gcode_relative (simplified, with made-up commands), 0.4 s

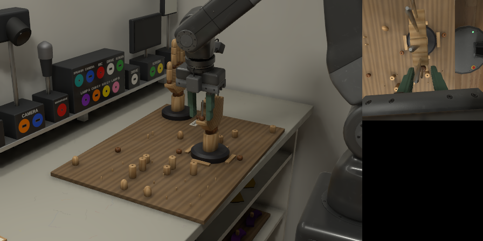R 465 -98 155, -1 -14 -99, -100 6 0, 34. Base. Camera 55 940 585, 38 -85 -38, -91 -42 3

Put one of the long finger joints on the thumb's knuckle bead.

G91 G1 X5.1 Y5.5 Z48.4
